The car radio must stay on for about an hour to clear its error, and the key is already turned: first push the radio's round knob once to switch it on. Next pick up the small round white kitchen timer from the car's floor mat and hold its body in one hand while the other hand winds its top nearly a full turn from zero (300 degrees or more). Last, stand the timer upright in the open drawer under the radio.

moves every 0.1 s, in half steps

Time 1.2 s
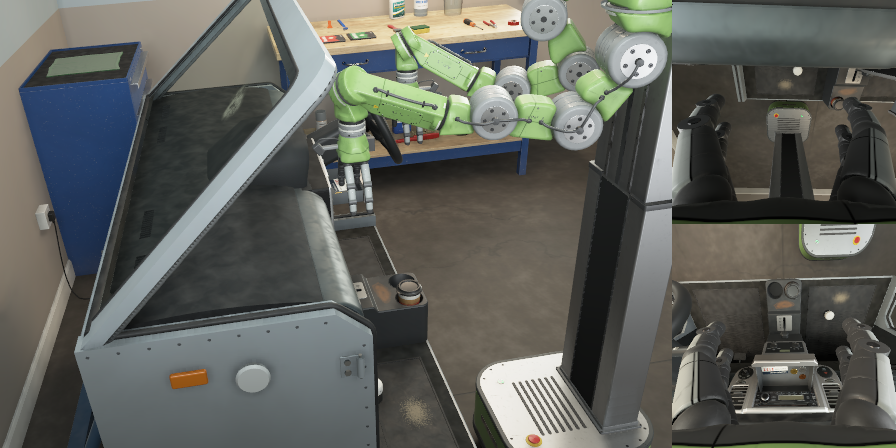C529 R541681708500600500516500401126t518426647i518574647m482574647r482426647e611646688 L500674597500600500484500599126t518574647i518426647m482426647r482574647e576627591

R502498498 L504498498
Rt500508503i500496502m500496502r500504502
Rt500537510i500481507m500481507r500519507
Rt500568507i500458510m500458510r500542510
Rt500589489i500447507m500447507r500553507
Rt500576476i500453502m500453502r500547502
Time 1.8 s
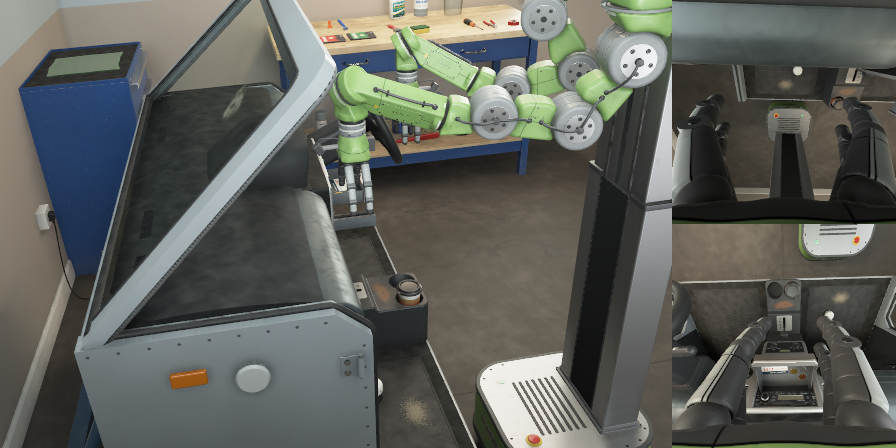C529 R541681708500600500516500401028t518494655i518538657m482538657r482462657e611646688 L500674597500600500484500599126t518574647i518426647m482426647r482574647e576627591

Rt500543479
Rt500520487i500491499m500492499r500508499
Rt499517488i500482498m500499499r500501499
Rt495505495i500472489m500495492r500505492
Rt489489502i500475473m500490474r500510474
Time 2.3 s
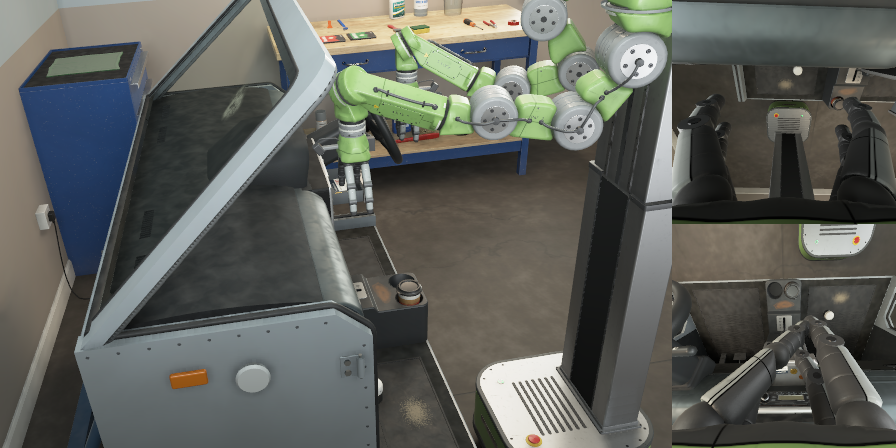C529 R541681708500600500516500401000t517521645i518529657m482510654r482490654e611646688 L500674597500600500484500599126t518574647i518426647m482426647r482574647e576627591

Rt485481501i500481457m500498459r500502459
Rt488481501i500487460m500503464r500497464
Rt496486501i500497475m500505476r500495476
Rt497494500i500504490m500502492r500498492
Ri500502495m500503497r500497497
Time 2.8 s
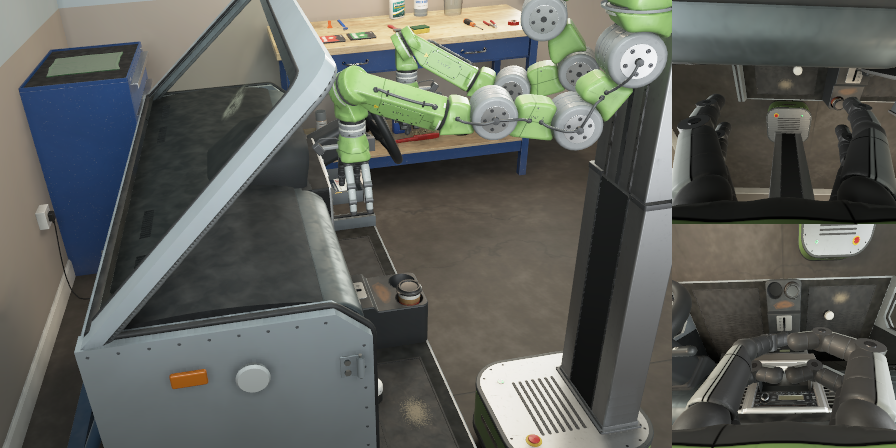C529 R541681708500600500516500401000t502499646i518512612m482510611r482490610e611646688 L500674597500600500484500599126t518574647i518426647m482426647r482574647e576627591

Rt498501499m500502498r500498498 Lt500499500i500501500m500501500r500499500
R494494498500500502500t499501500i500500498 L509488489492492505500t500494500i500506500m500506500r500494500
R480488497500500504500i500499499 L522472474477480510500t500488500i500512500m500512500r500488500
R466480494499500508500 L535456456463468517500t500489500i500511500m500511500r500489500
R457472491499500510500t500500501 L544444441452460523500t500491500i500511500m500511500r500489500
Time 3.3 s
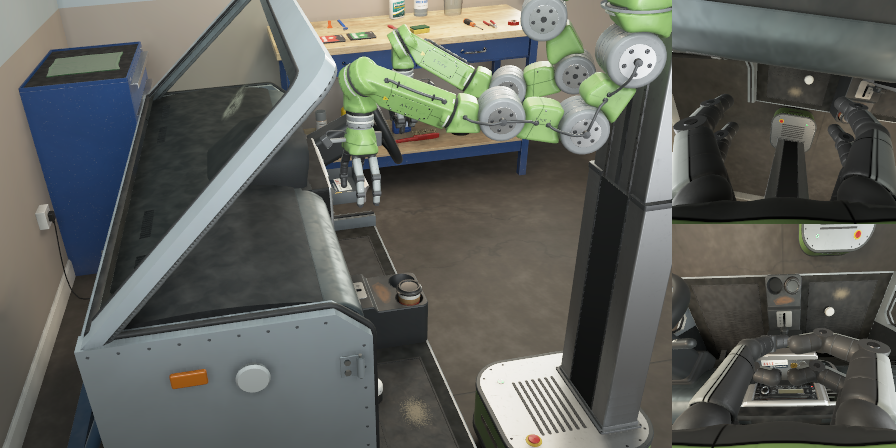C529 R538679707498600500516500401000t500500646i518512609m482511609r482489609e607645689 L503670593495599488474510596113t518565647i518435647m482435647r482565647e582628593

R451468490499500510500t500501500 L551436433444456526500t500494500i500511500m500511500r500489500
R447468490499502510500t500500501 L551432429442454530500t500495500i500510500m500510500r500490500
R447470490499502510500 L549434429442456532500t500495500i500504500m500504500r500496500
R447470490499500510500 L549436427440458532500t500495500i500499500m500499500r500501500
R447468490499500512500 L551434426437460534500t500492501i500518500m500518500r500482500
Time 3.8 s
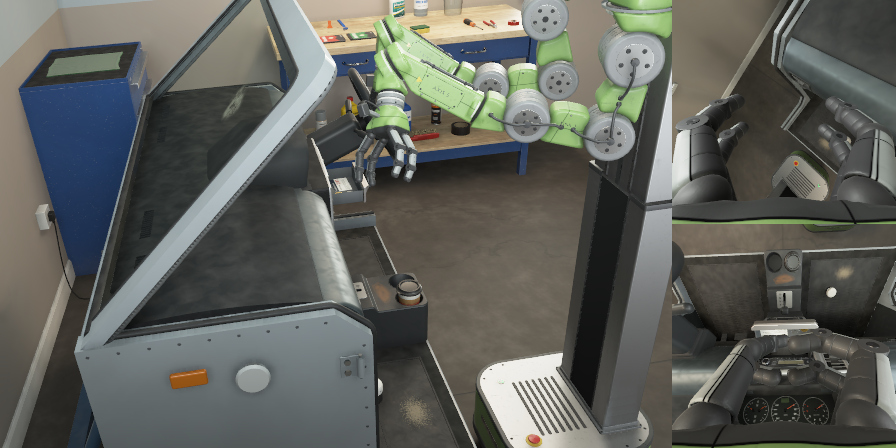C529 R521671705489599499515500401000t500500647i518512609m482511609r482489609e595643690 L517651571485573433429539559090t518554647i518447647m482447647r482552647e597632597

R447468490499500512500 L554432424435464535500t500501500i500502500m500502500r500498500
R448468492499500514500 L556430420433470535500t500500499i500501500m500501500r500499500
R450466494497502516500 L556430416433474535500t500500499i500493499m500493499r500507499
R452464501497502520500e467506508 L556430414431478533500e519524489
R451464507498502526500 L556430414432482531500
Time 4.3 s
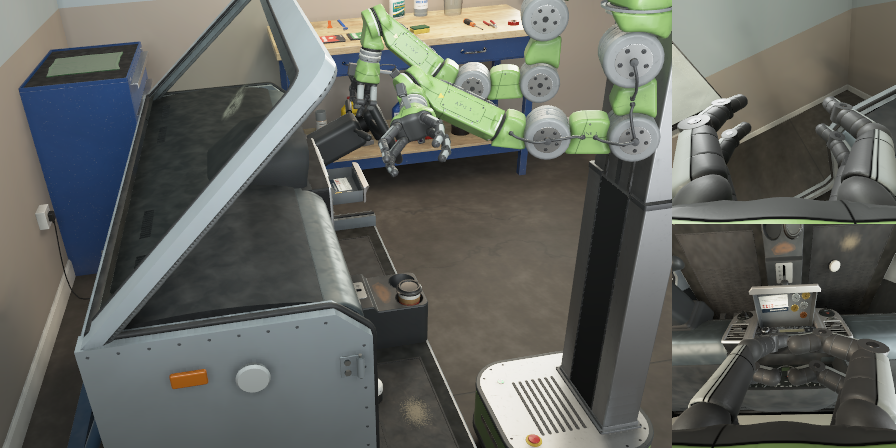C529 R506662704477597497514500401000t500500647i518512609m482511609r482489609e584643692 L531630549492518402406533513084t518551647i518451647m482451647r482549647e608641594

R459464515496502532500 L556430414432488529500i500499500m500499500r500501500
R472466524495502538500 L556430414432494525500
R482472531495502540500 L556430414432498519500
R489476535495502542500 L558428412433502515500
R496478532495502538500 L554436420441504510500
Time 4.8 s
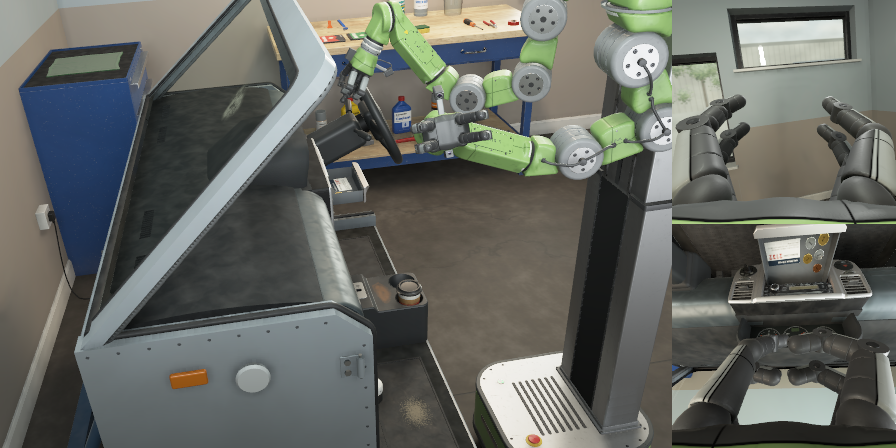C529 R497654711446584494512500401000t500500647i518512609m482511609r482489609e584654697 L545609526499457410401513495085t518550647i518449647m482449647r482551647e622651585

R498482526496502532500e516522507 L545448431452506505500e532528480
R497486520496502524500 L534460448464506501500
R499492516499502518500 L523472464474504500500
R499494508499500512500 L514484477484502501500
R502498504500500504500
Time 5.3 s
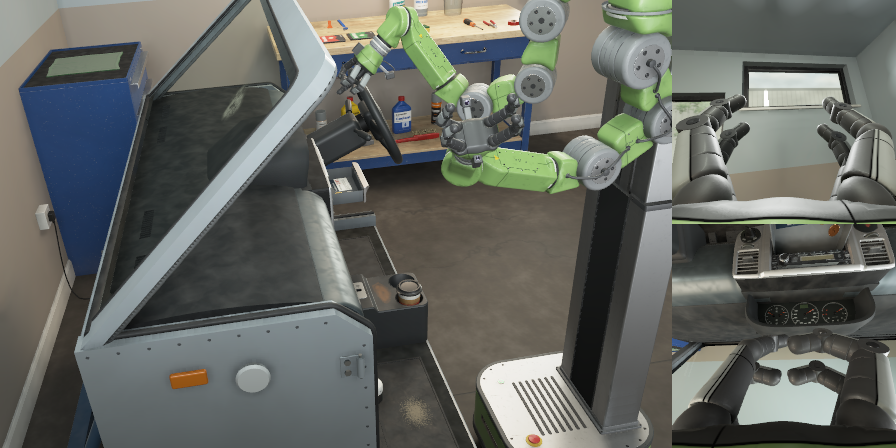C529 R495650716430571492511500401000t500500647i518512609m482511609r482489609e590660699 L553599514497432427400509496085t518550647i518449647m482449647r482551647e628655582

hold
hold
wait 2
L504498498
R504498496 L506498498
L506498498
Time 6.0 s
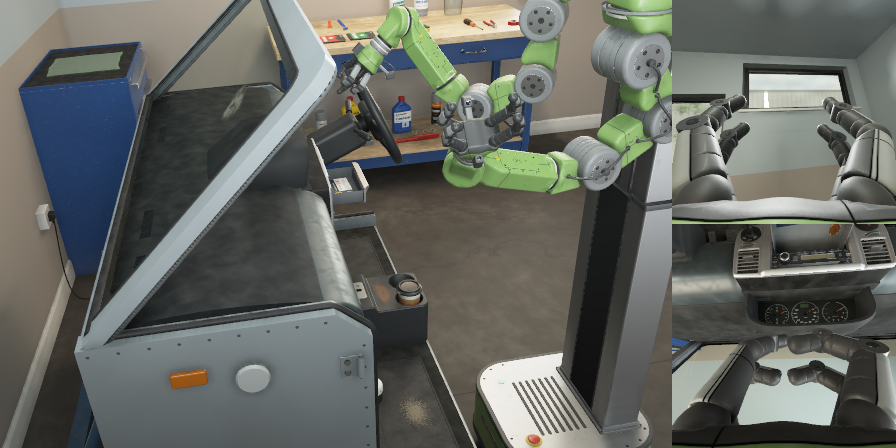C529 R495650716430571493511500401000t500500647i518512609m482511609r482489609e590660699 L554598514497431427400509496085t518550647i518449647m482449647r482551647e628655582

hold
hold
hold
R504502500 L504502500
R504510500e500512500 L504512500e500512500
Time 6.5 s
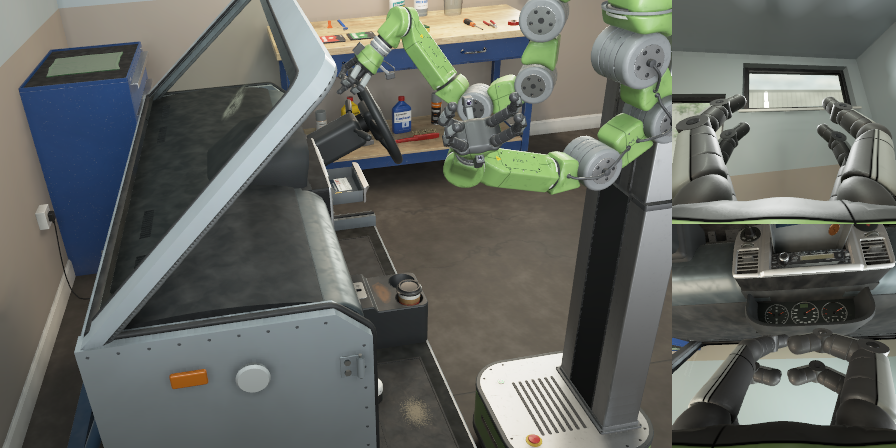C529 R496650716430571493511500401000t500500647i518512609m482511609r482489609e590660699 L554598514497431427400509496085t518550647i518449647m482449647r482551647e629655582

R502522500e498526502 L502524498e500524500
R502534500e498536500 L502534498e498536500
R502544498e498546500 L502542500e498546500
R502552498e502552498 L502552500e500550500
R502554500e504552498 L502558500e500550500
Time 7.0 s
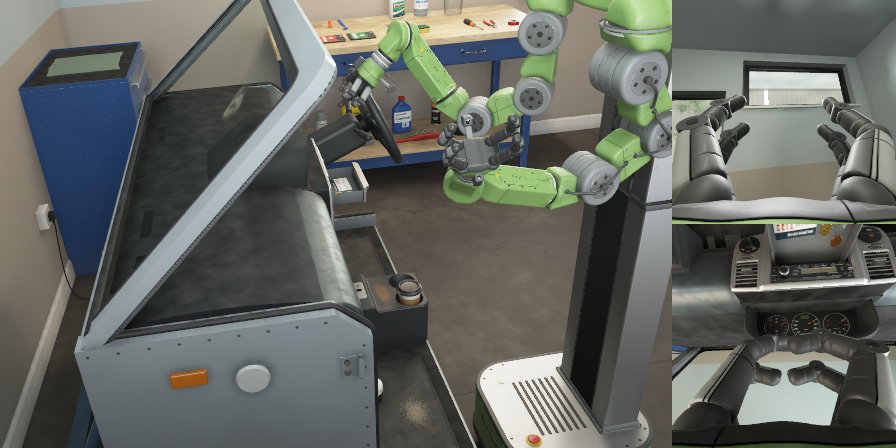C529 R496662716430571493511500401000t500500647i518512609m482511609r482489609e590671699 L554609514497431427400509496085t518550647i518449647m482449647r482551647e629665582

R502548500e502546500 L504550498e500548500
R502544500e500546500 L504544498e500546500
R504542498e500544500 L504542500e498544500
R504540500e500542500 L502542500e498542500
R502540500e498540500 L502540498e498540500
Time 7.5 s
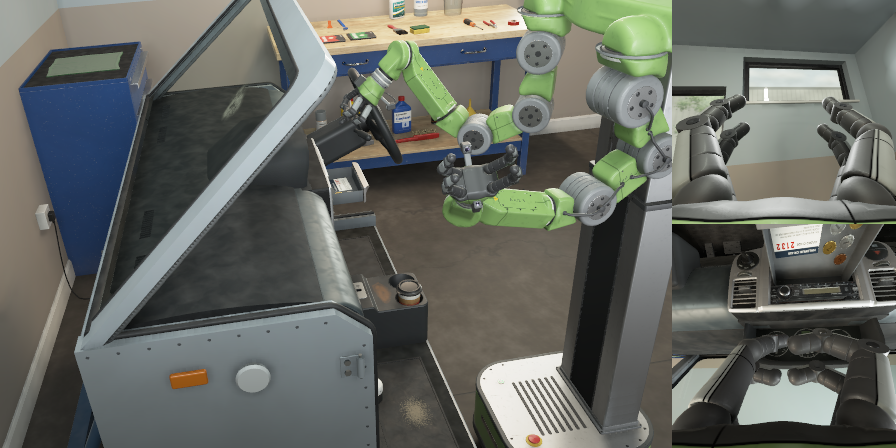C529 R496673716430571493511500401000t500500647i518512609m482511609r482489609e591684699 L554621514497431427400509496085t518550647i518449647m482449647r482551647e629678582

R502538500e498540500 L502538498e498540500
R502536498e498540500 L502538500e498542500
R502540498e500542500 L502540500e500542500
R502540500e498542500 L504540500e500542500
R502538500e498542500 L504540500e500542500
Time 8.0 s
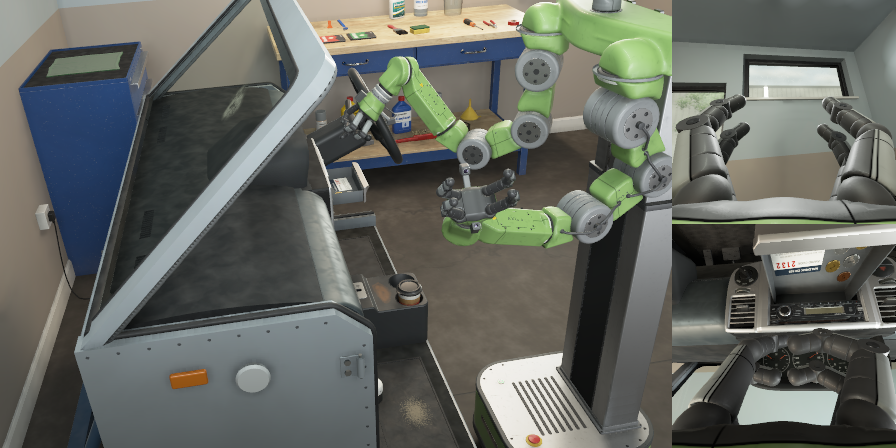C529 R496686716430571493511500401000t500500647i518512609m482511609r482489609e591695699 L554634514497431427400509496085t518550647i518449647m482449647r482551647e629689582

R502536500e498540502 L502538498e498540500
R502530500e496536502 L502530498e498538500
R502518500e496526502 L502518500e498528500
R502508498 L504508500
R502500498
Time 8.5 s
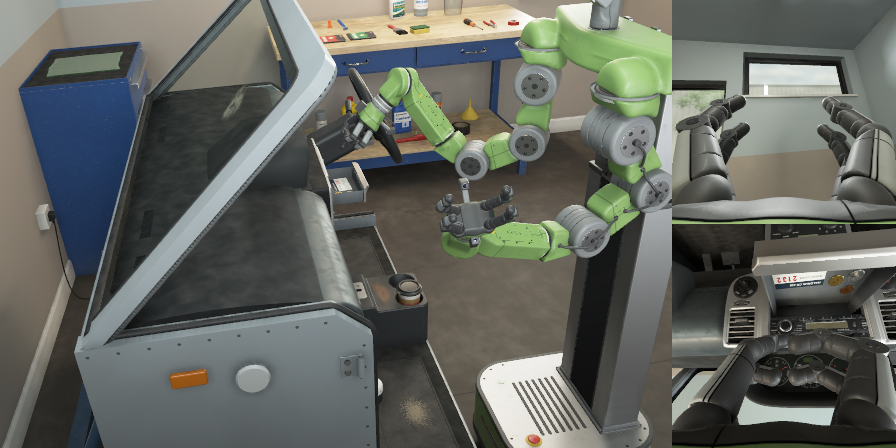C529 R496693716430571493511500401000t500500647i518512609m482511609r482489609e590703699 L554641514497431427400509496085t518550647i518449647m482449647r482551647e629697582

hold
hold
hold
R494518500
R484536497
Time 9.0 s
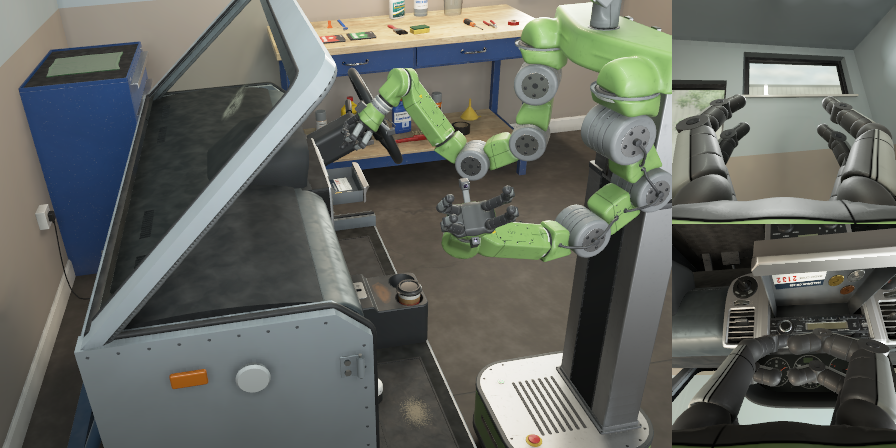C529 R495694716430571493511500401000t500500647i518512609m482511609r482489609e590703699 L554641513497431427400509496085t518550647i518449647m482449647r482551647e629697582

R474548496
R466550496
R464534493
R467512492
R472500494
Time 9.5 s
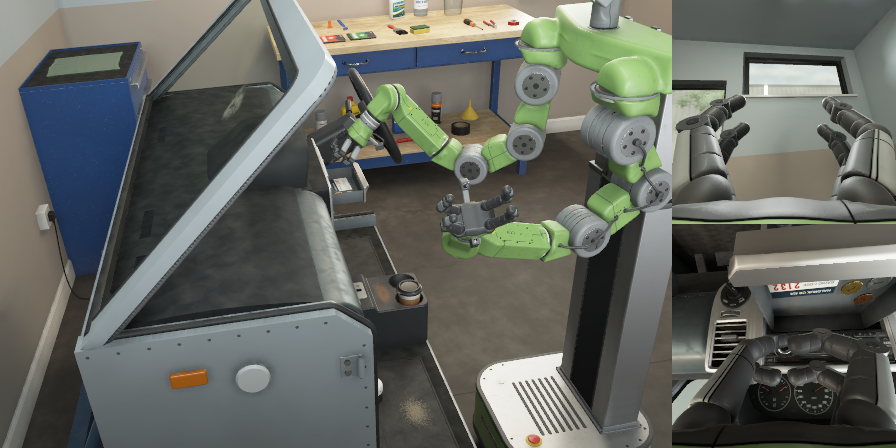C529 R486704714430571493511500401000t500500647i518512609m482511609r482489609e588705698 L554641514497431427400509496085t518550647i518449647m482449647r482551647e629697582

R478498496
R486498497
R490496497
R492498497t500500499
R496500496t499499499 L498500498
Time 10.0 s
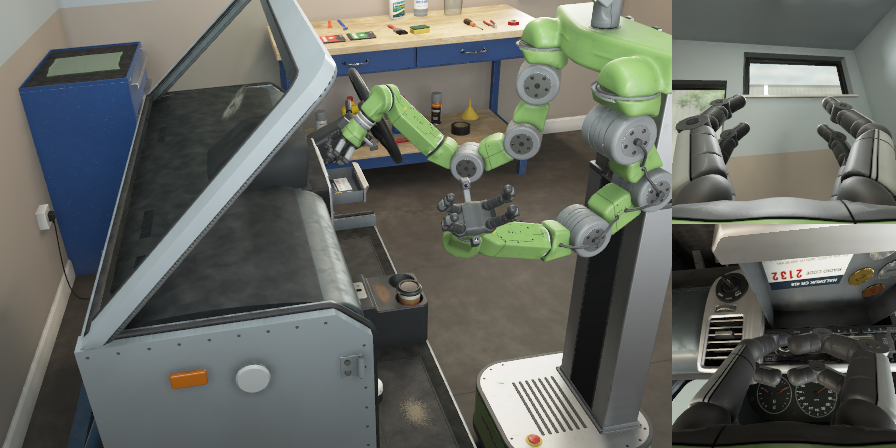C529 R482704714430571493510500401000t502501647i518512609m482511609r482489609e585704698 L554641514497431427400508496085t518550647i518449647m482449647r482551647e629697582

R514500499t498499500
R534496502
R558484508
R571468511 L508498501
R571454511 L508498501
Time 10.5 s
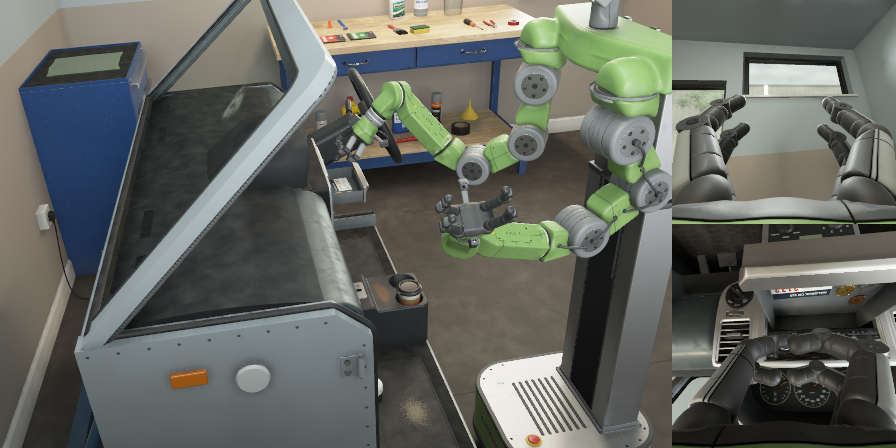C529 R492701715429570493511500401000t500500647i518512609m482511609r482489609e592706698 L554641513497431427400509496085t518550647i518449647m482449647r482551647e629697582

R560450508
R534468504
R512488501
hold
hold
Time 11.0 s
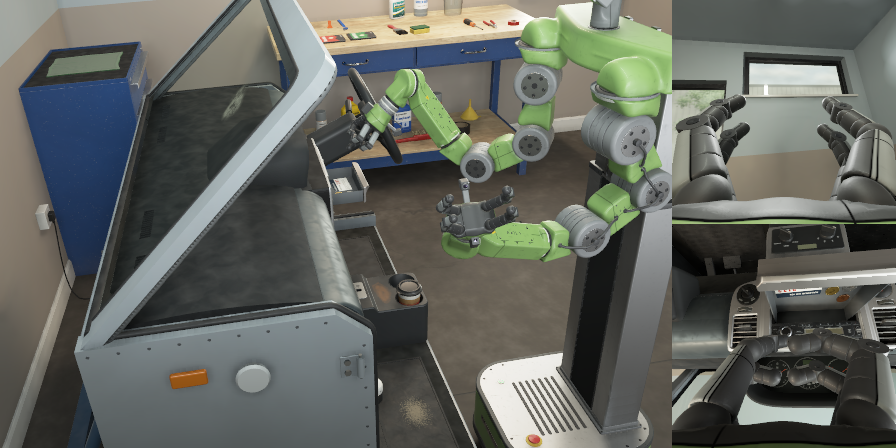C529 R500694716430571493511500401000t500500647i518512609m482511609r482489609e594705699 L554641513497431427400509496085t518550647i518449647m482449647r482551647e628697582

hold
R504498500
hold
R502498502
hold
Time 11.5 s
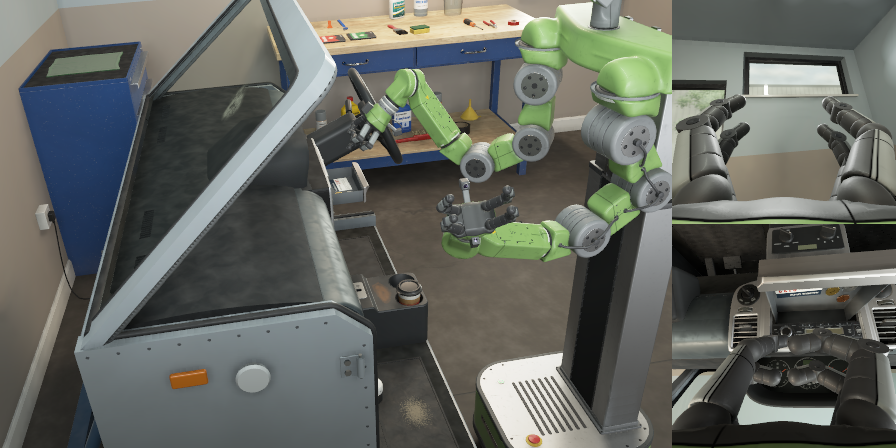C529 R500694717430571493511500401000t500500647i518512609m482511609r482489609e594704699 L554641513497431427400509496085t518550647i518449647m482449647r482551647e629697582

hold
hold
hold
Rt503489504i500503511m500503511r500497511
Rt508467508i500519531m500520531r500480531
Rt512445504i500546537m500546537r500454537
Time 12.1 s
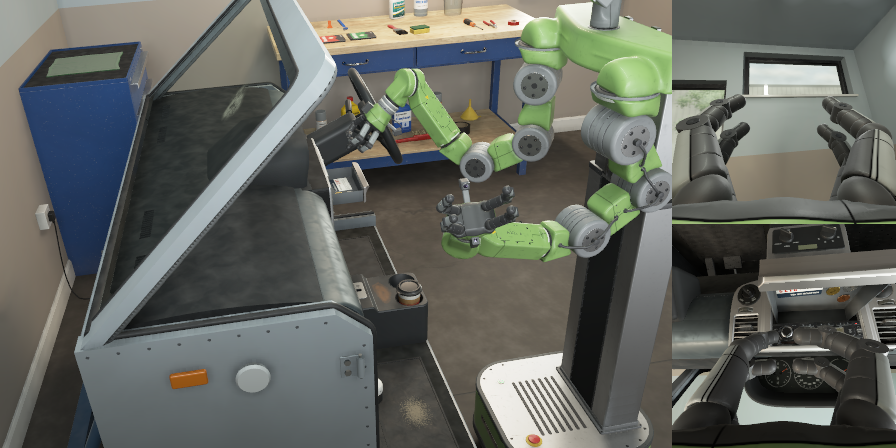C529 R500694717430571493511500401029t505478654i518523632m482523632r482477632e594704699 L554641513497431427400509496085t518550647i518449647m482449647r482551647e629697582

Rt513444497i500555524m500555524r500445524
Rt508459492i500538508m500538508r500462508
Rt506479494i500521499m500521499r500479499
Rt504492497
hold
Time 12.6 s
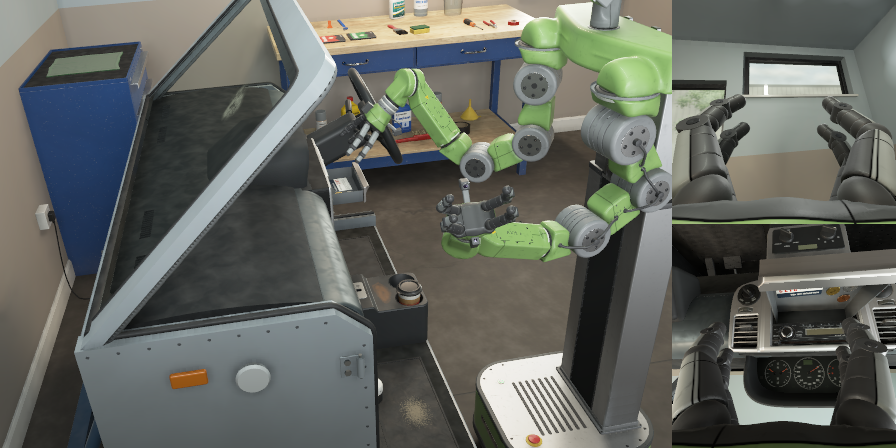C529 R500694717430571493511500401126t518426647i518574647m482574647r482426647e594704699 L554641513497431427400509496085t518550647i518449647m482449647r482551647e629697582

R504498496502498500500t501503499i500498499m500498499r500502499
R510496477512486503500t500509500i500491500m500491500r500509500
R517492453526470506500t500512500i500489500m500489500r500511500
R525488430540456507500t500511500i500489500m500489500r500511500
R530486414548448507500i500490499m500489499r500511499
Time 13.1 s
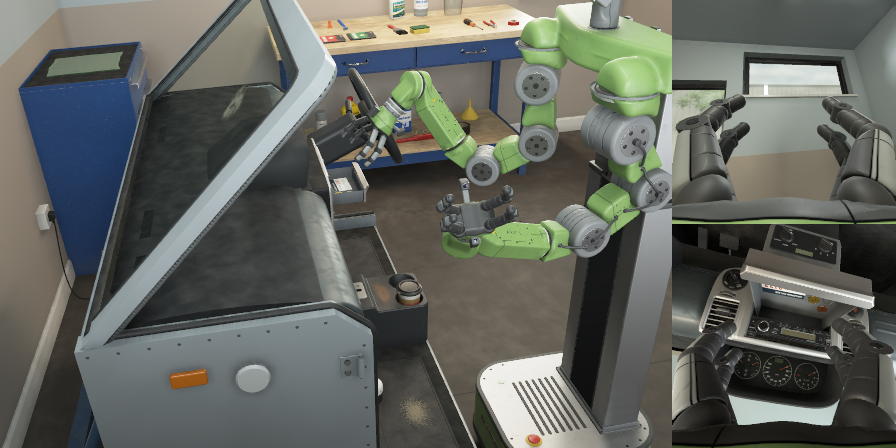C529 R504692705429570491535523409104t518440647i518560647m482560647r482440647e597706695 L554641513497431427400509496085t518550647i518449647m482449647r482551647e628697582

R531486410549444510500t500505499i500491499m500491499r500509499
R531488410549444510500t500505500i500497500m500496500r500504500
R531488410550444508500t500501500i500499500m500498500r500502500
R530490412552442508500t500507501i500481500m500481500r500519500
R528502416551444510500t500499500i500498500m500499500r500501500
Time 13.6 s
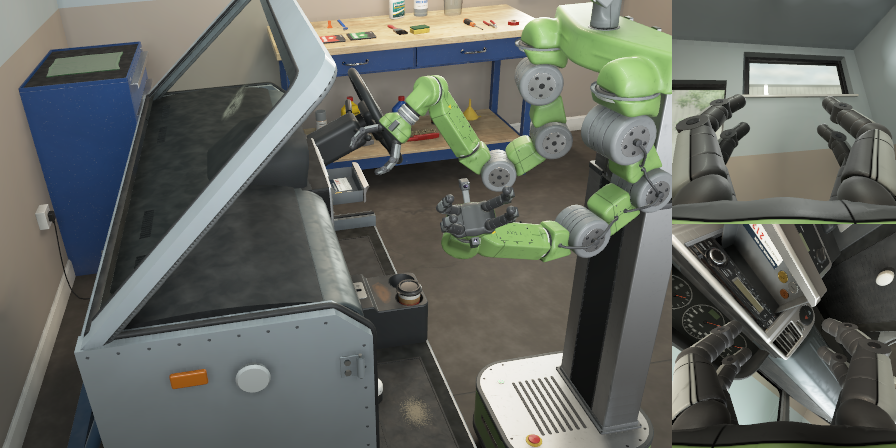C529 R511690683429569487566559453089t518445647i518551647m482550647r482450647e604706686 L554641513497431427400509496085t518550647i518449647m482449647r482551647e628697582

R528516416549444510500t500502500i500498500m500499500r500501500
R526530420549442510500i500508500m500508500r500492500
R524544423549442512500
R519564427549444514500
R517578431549444514500m500502500r500498500
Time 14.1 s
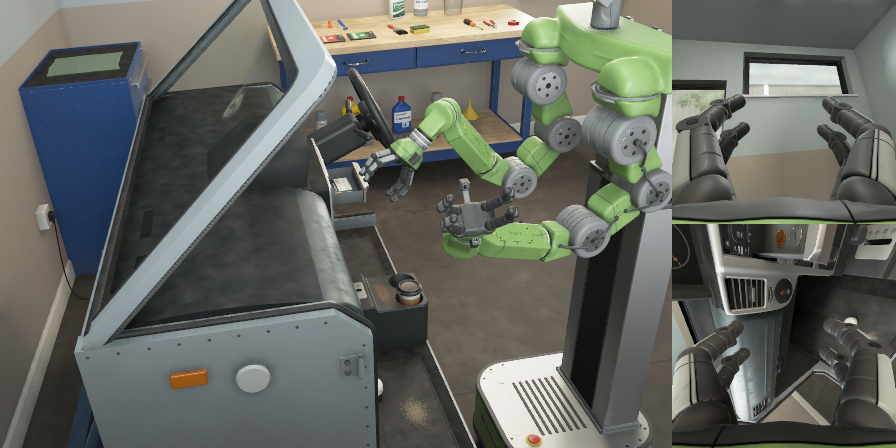C529 R518703659430569483563571530089t518447647i518553647m482552647r482448647e616710682 L554641513497431427400509496085t518550647i518449647m482449647r482551647e628697582

R515592437547446513500
R514600443545448513500
R512608449543450513500
R509612455541452513500
R507614458537456511500
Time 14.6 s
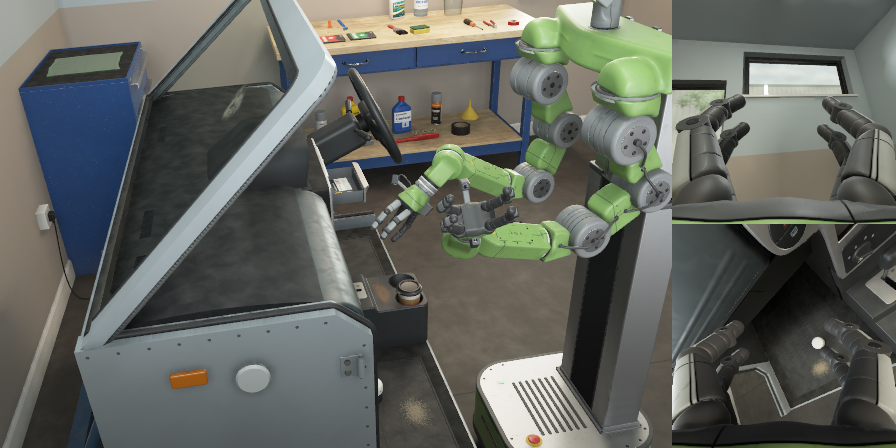C529 R521731644431569479528552581089t518447647i518553647m482553647r482447647e629716685 L554641513497431427400509496085t518550647i518449647m482449647r482551647e628697582

R507614460535458511500
R505614460535458513500
R505616460537456513500
R505616460537456513500
R505612462535458513500
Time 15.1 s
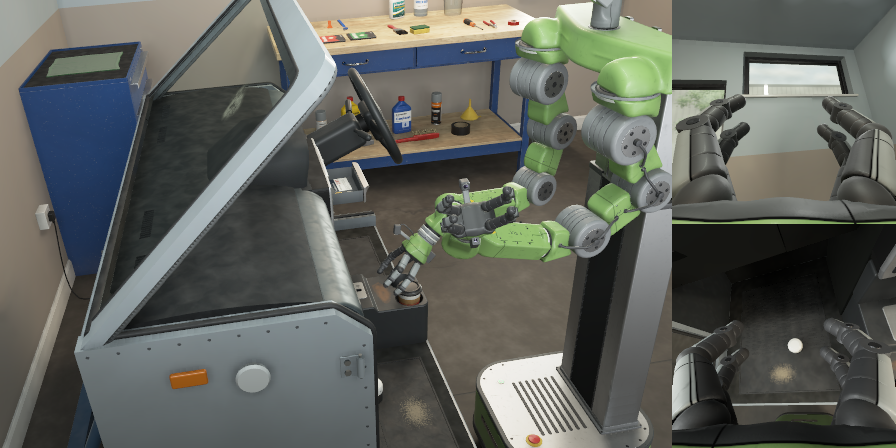C529 R522763632433570476486520597089t518447647i518553647m482553647r482447647e631720686 L554641513497431427400509496085t518550647i518449647m482449647r482551647e628697582

R504598466529464510500
R504578474524470508500
R503558482518478505500
R503540488512486503500
R500518494506494502500
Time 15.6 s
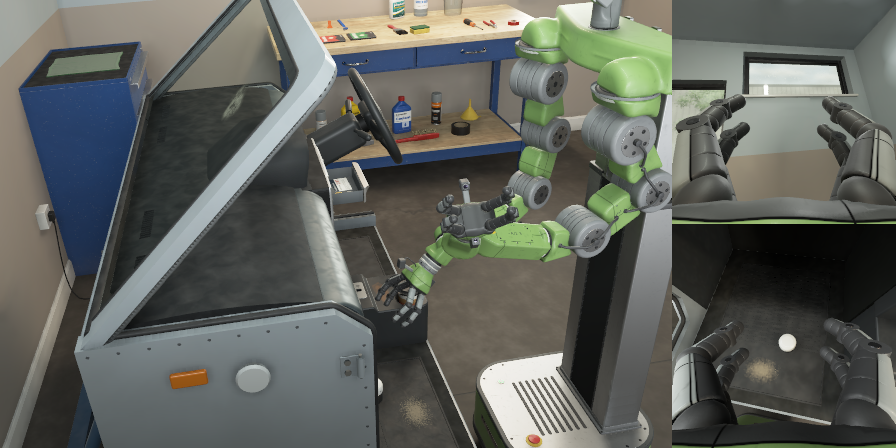C529 R523780626434570474465501594089t518447647i518553647m482553647r482447647e627721684 L554641513497431427400509496085t518550647i518449647m482449647r482551647e628697582

hold
R500498500500500500500
L502498502
hold
R502504500e500506500 L502504502e500506500
R502514500e500516500 L502514502e500516500
R502524502e500526500 L502524502e500528500
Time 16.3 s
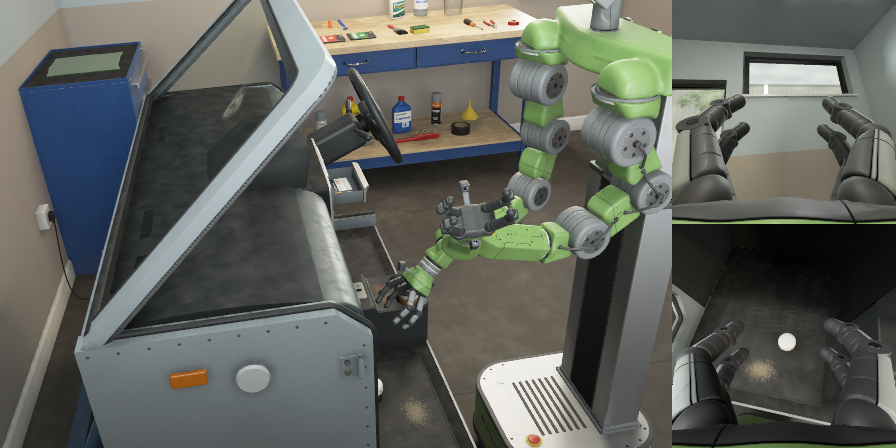C529 R523782626434571475464500593089t518447647i518553647m482553647r482447647e627723684 L554643513497431427400509496085t518550647i518449647m482449647r482551647e628699582

R500532502e500532500 L502534500e500534500
R500542500e498536498 L502542500e502538500
R502544500e498538500 L502542500e502538500
R502540500e500538500 L502540502e500538500
R502534500e500538500 L502536502e500538500
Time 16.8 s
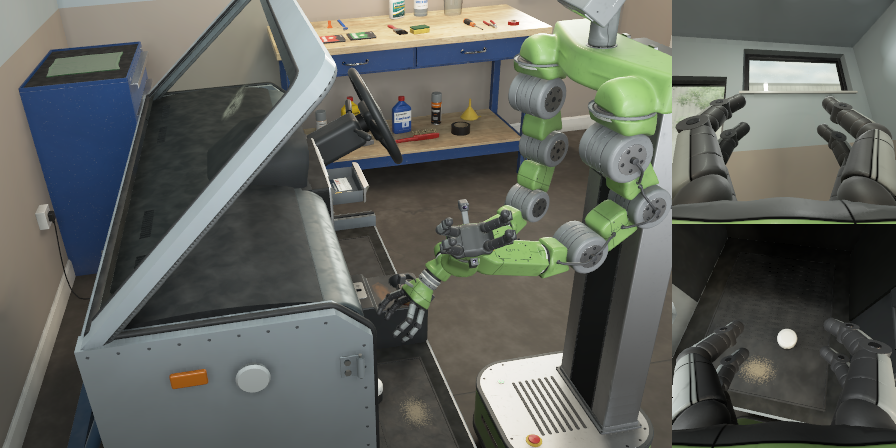C529 R523793626434571475464500593089t518447647i518553647m482553647r482447647e627733684 L554654513497431427400509496085t518550647i518449647m482449647r482551647e629709582

R502534500e500536500 L502536502e500538500
R500536502e500536500 L502534500e500536500
R500534502e500536500 L502534500e500536500
R500532500e500536500 L502534502e500536500
R502534500e500536500 L502534502e500536500
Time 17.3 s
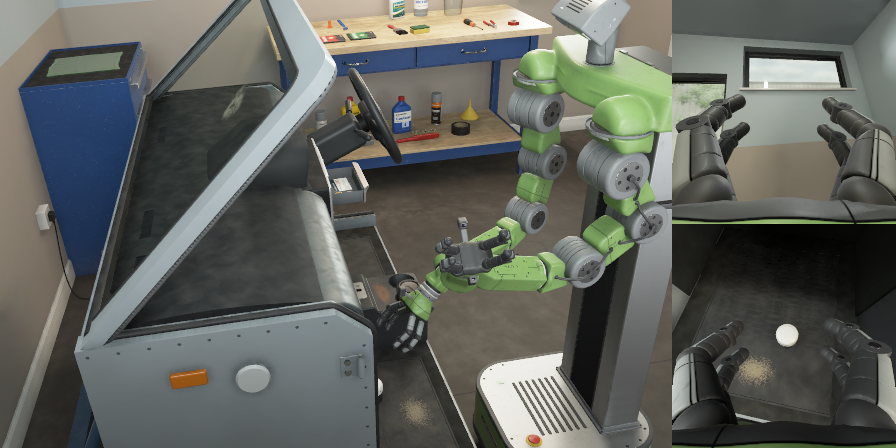C529 R523803626434571475464500593089t518447647i518553647m482553647r482447647e627743684 L554664513497431427400509496085t518550647i518449647m482449647r482551647e629719582

R502536500e500536500 L502534500e500536500
R502536500e500536500 L502534500e500536500
R500534500e500536500 L502534502e500536500
R500534502e500536500 L502534502e500536500
R502534502e500536500 L502534502e500536500
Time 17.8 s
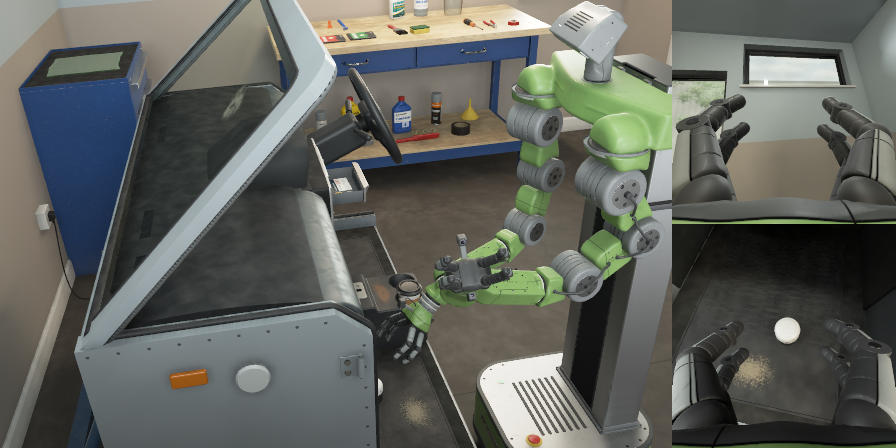C529 R523813626434571475464500593089t518447647i518553647m482553647r482447647e627753684 L554674513497431427400509496085t518550647i518449647m482449647r482551647e629729582

R502536500e500536500 L502536500e500536500
R502534500e500536500 L502534500e500536500
R500534500e500536500 L502534500e500536500
R500534500e500536500 L502534502e500536500
R500534500e500536500 L502534502e502536500
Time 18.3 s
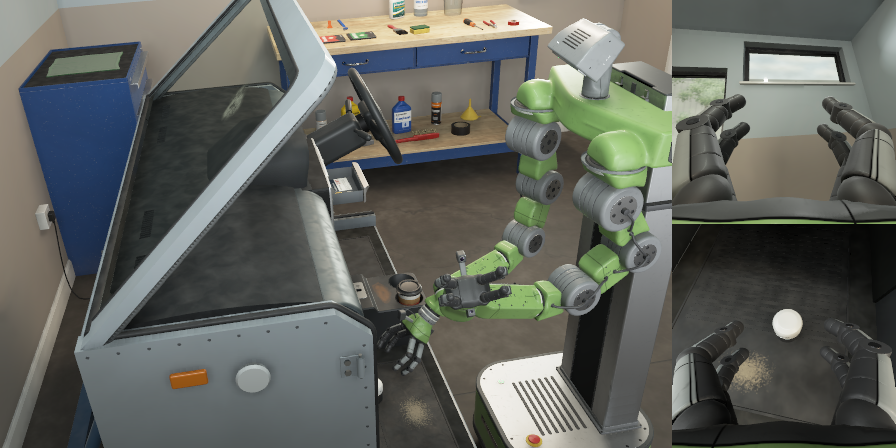C529 R523822626434571475464500593089t518447647i518553647m482553647r482447647e627763684 L554683513497431427400509496085t518550647i518449647m482449647r482551647e629739582

R502532502e500536500 L502532502e500536500
R502534502e500536500 L502534500e500536500
R502532500e500536500 L502532500e500536500
R500526500e500536500 L502526500e500534500
R500516500e502528500 L502514502e500526500
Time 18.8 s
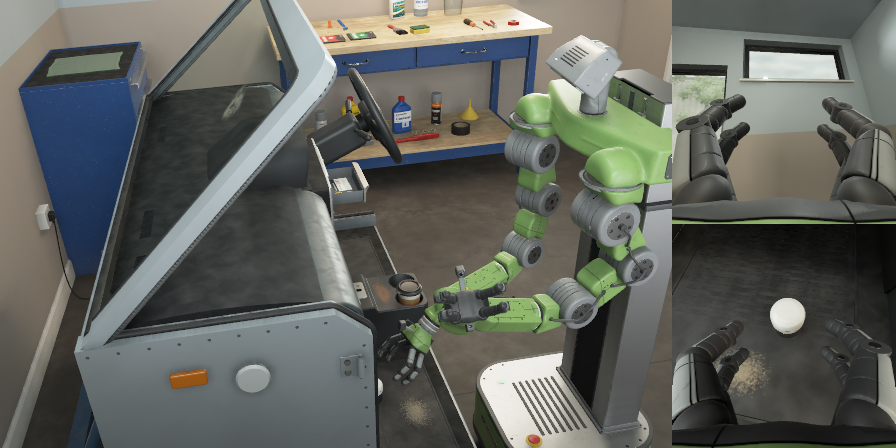C529 R523832626434571475464500593089t518447647i518553647m482553647r482447647e627773684 L554693513497431427400509496085t518550647i518449647m482449647r482551647e628749582

L504504502
hold
L502500500
hold
hold
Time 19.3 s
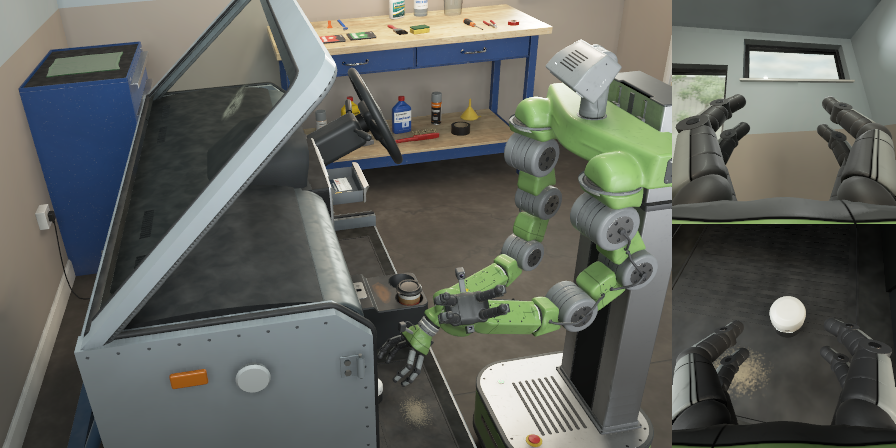C529 R523833626434571475464500593089t518447647i518553647m482553647r482447647e627774684 L554693513497431427400509496085t518550647i518449647m482449647r482551647e628750582

R486512499
R468528496
R454542493500502500500
R451548488
R457544489
